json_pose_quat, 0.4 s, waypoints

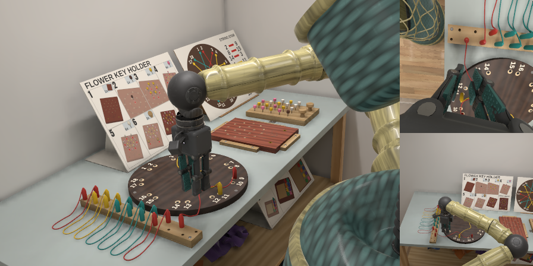R 568 -291 96, -1 -1 -100, 98 -18 -1, 23. Camera -7 452 618, 55 -74 -39, -82 -57 -6
{"arm": {"position": [0.568, -0.291, 0.096], "rotation": [0.002, 0.767, 0.641, -0.007], "gripper": 0.023}}

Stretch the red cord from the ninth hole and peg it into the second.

{"arm": {"position": [0.562, -0.194, 0.088], "rotation": [-0.001, 0.767, 0.641, -0.004]}}
